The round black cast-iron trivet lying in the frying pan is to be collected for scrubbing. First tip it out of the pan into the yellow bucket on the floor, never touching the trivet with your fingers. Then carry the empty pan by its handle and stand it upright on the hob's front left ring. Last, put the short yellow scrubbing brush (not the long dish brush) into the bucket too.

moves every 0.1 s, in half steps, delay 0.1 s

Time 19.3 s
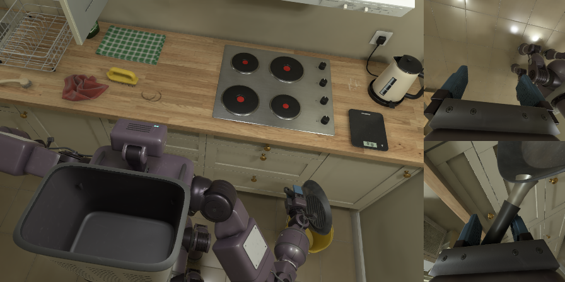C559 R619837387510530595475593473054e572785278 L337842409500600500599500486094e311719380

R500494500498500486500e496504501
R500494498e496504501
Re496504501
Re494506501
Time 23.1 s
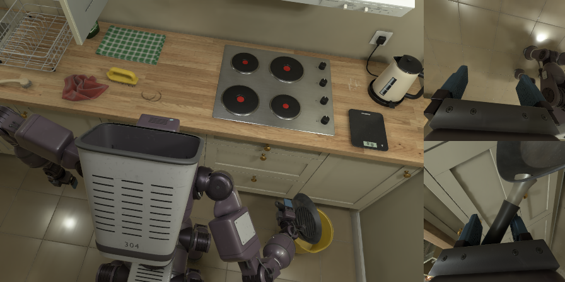C559 R619881386510533594476592470053e564817291 L336886408499600497599500486094e320756419

R500534502500500488500e484544514 L501544504502500498500e510546543
R501532504e486542514 L499540506504500497500e512544541
R501524504500500486500e487536510 L499530506504500499500e514536540
R502514502502502486500e487528506 L501522506e510526529
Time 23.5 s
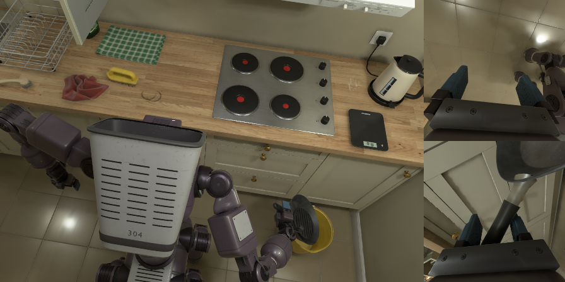C559 R619889387510532594475592471053e562825295 L336894409500600498599500486094e322765428

R500502502e489522506 L501512506502500500500e504514514
R500496500e488514502
Re492510501 L498502498502500500500
Re492508501
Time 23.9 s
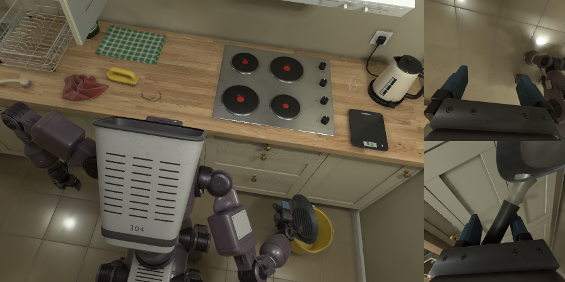C559 R619891388510531595476593472053e562827295 L336896410500600500599500486094e323767430

Re494508501
R500494498500498486500e494506501
Re494508501
Re492508501
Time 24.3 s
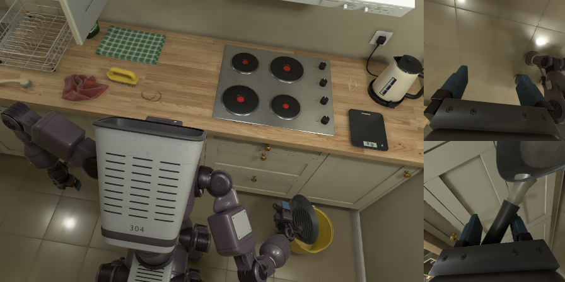C559 R619891388510530595476593473053e562827295 L337896410500600500599500486094e323767430

Re490508499
Re490508499
Re490510501
R510492499499502492500e500504502
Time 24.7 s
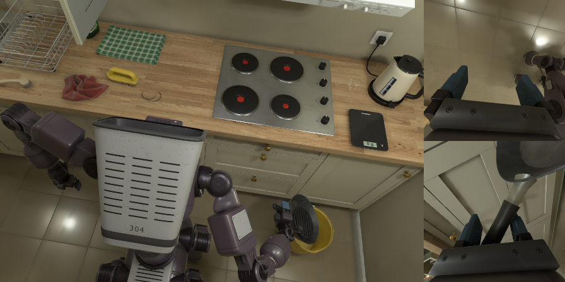C559 R619891388510531595476593472053e562826295 L337896410500600500599500486094e323767430

R528490498500504500500e515502508
R544488498499508506500e528498512
R552486499499510508500e534496515
R548486499497510510500e534490513
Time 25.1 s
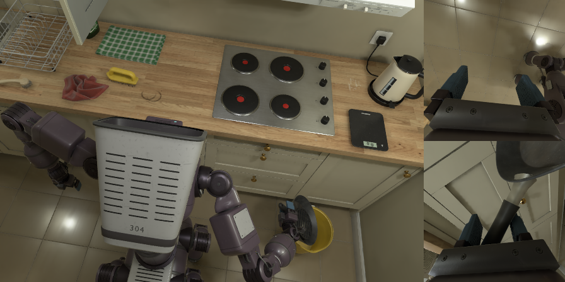C559 R627890388510531594463589475052e569824298 L336896410500600500599500486094e323767430

R540486498498510512500e530490512
R530488498498510512500e528488510
R522488497500508512500e519488505
R516490498500508512500e515490504
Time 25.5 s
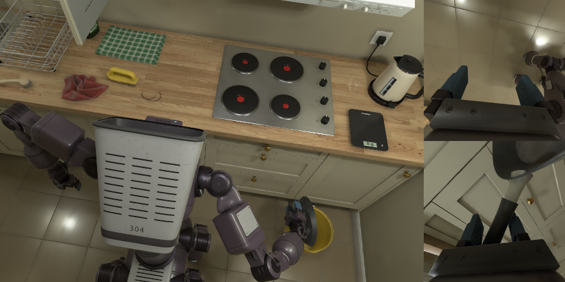C559 R634888388510533594446581478046e576821300 L336896410500600500599500486094e323767430

R512490496497508510500e512490502
R508490497497508510500e512488502
R504494497497506510500e510492503
R502494498499506510500e508496503
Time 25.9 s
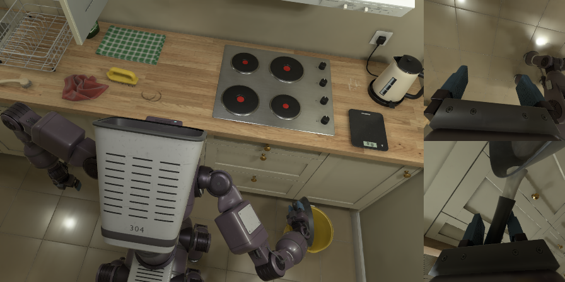C559 R636888388510535593434572480042e579818301 L336896410500600500599500486094e323767430

R500494498499506508500e506496501
R500494498499506508500e504494499
R500494498499506508500e502498500
R499494496499506508500
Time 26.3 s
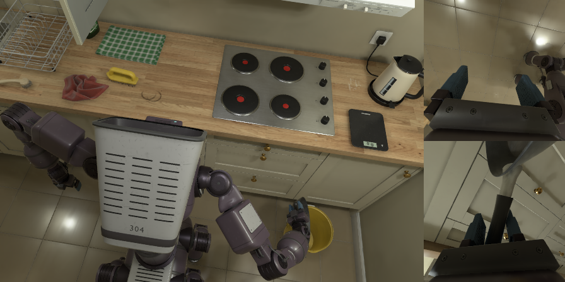C559 R636888388510535593424563484038e580816301 L336896410500600500599500486094e323767430

R498492498499504508500
R498494498499504508500
R500494500499504510500
R500494498499506510500
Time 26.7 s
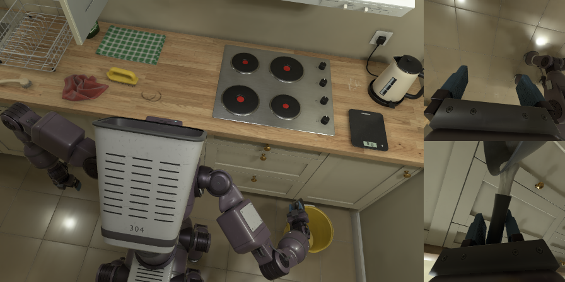C559 R636888388509536593417554487035e582814302 L336896410500600500599500486094e323767430

R500494498499506510500
R499494496499504508500
R500494498499504508500
R500496498499504504500
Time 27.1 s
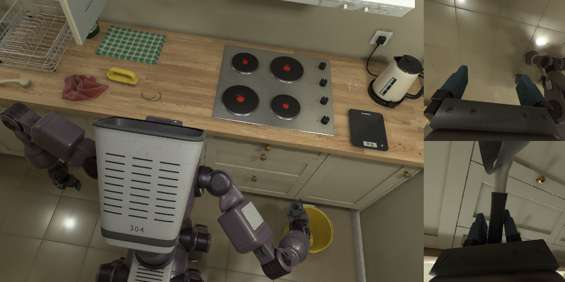C559 R636888388508537593411544490029e583812302 L336896410500600500599500486094e323767430

hold
hold
R504492499497500496500
R517490506497502505500
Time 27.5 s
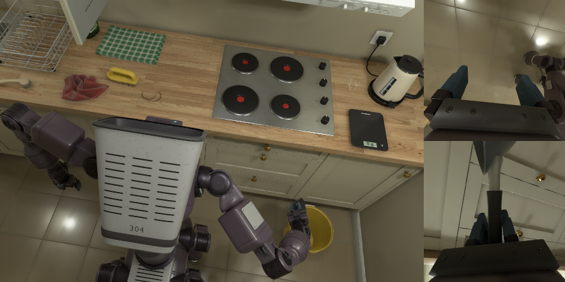C559 R636888388508537592410542491026e584812302 L336896410500600500599500486094e323767430

R534490511498504512500
R546494514499506520500
R552498509499506524500
R551502503500506526500
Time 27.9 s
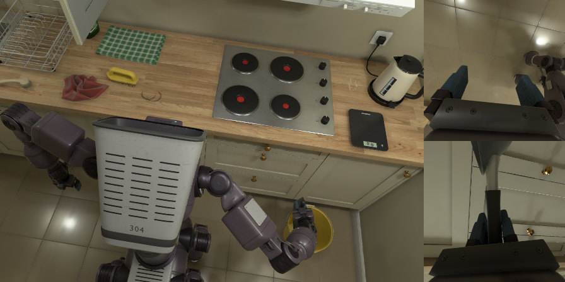C559 R645888390504538592403525494023e593810310 L336896410500600500599500486094e323767430

R550504499500506526500
R550504495500506528500
R549504491500504530500
R550498493502502530500
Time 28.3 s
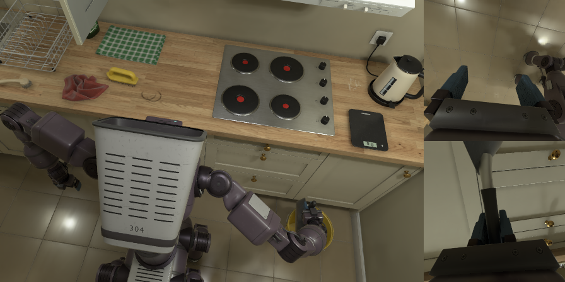C559 R656889390498537593400500498021e601811320 L336896410500600500599500486094e323767430

R550494493502502530500
R550496493503502532500
R546496494503502538500
R538494495503502534500
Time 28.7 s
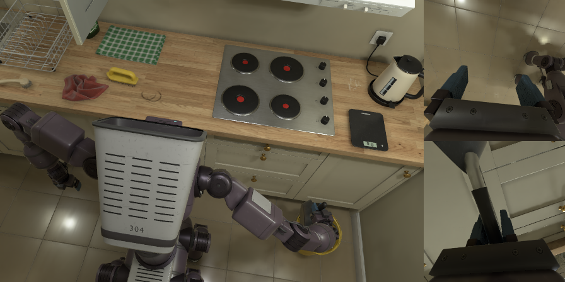C559 R667889388492534594402481498023e606816332 L336896410500600500599500486094e323767430

R526496496505502534500
R514496496503502522500
R504496499501500510500
R502494498499500504500
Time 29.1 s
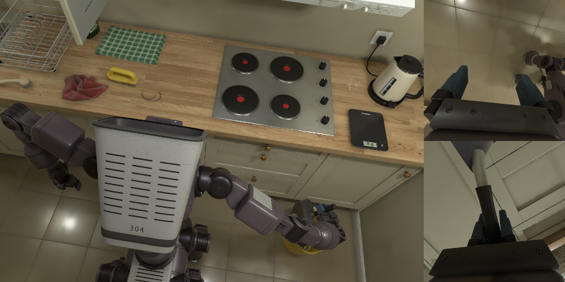C559 R670888388488530595406467498021e607821339 L336896410500600500599500486094e323767430

hold
hold
R498496500501500504500
hold
